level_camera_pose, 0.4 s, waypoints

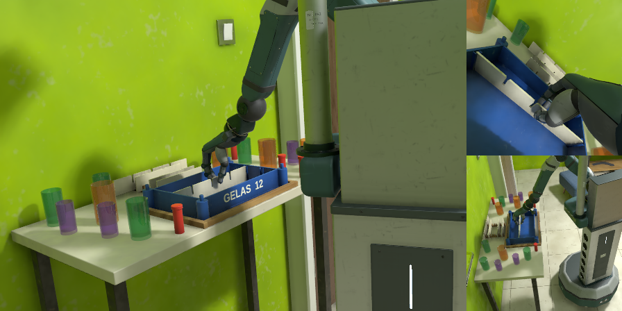R -79 361 1335, -8 100 4, -75 -9 65, 14, tips 14 32 124, 21 62 125, 5 61 125. Base. Camera 411, -2 22 98, 100 8 0
R480590584492600504425491565014t500500500i500500500m500500500 B500500500

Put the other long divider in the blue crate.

R480568584492600504425491565013t501500500
